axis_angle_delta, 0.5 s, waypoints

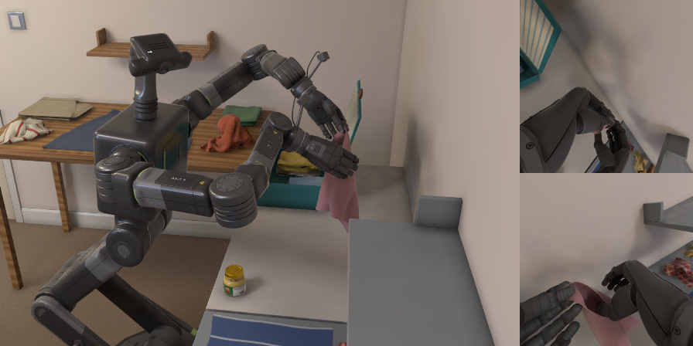R 572 58 318, 50 64 -58, 79 -62 0, 32, tips 15 23 124, 21 70 125, 4 70 125, -13 71 121, -28 73 109. L 552 101 391, 52 -78 -35, -49 -61 62, 0, tips 13 -48 124, 22 -51 126, 4 -52 128, -12 -47 122, -27 -49 109. Base. Camera 644 -1337 951, -20 88 -44, 98 22 0

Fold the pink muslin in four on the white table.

right position: -0.2 -0.6 -3.7; rotation: 0.69 -0.12 0.72 0.7; gripper: 3.2; thumb: 0.0 0.0 0.0; little: 0.0 0.0 0.0
left position: 0.0 0.0 0.0; rotation: -0.06 0.24 0.97 0.1; thumb: 0.8 -3.9 -2.3; index: -0.4 2.4 -1.2; middle: 0.2 1.7 -0.9; ring: 0.0 0.0 0.0; little: 0.0 -0.1 0.0
base: 0.0 0.0 0.0
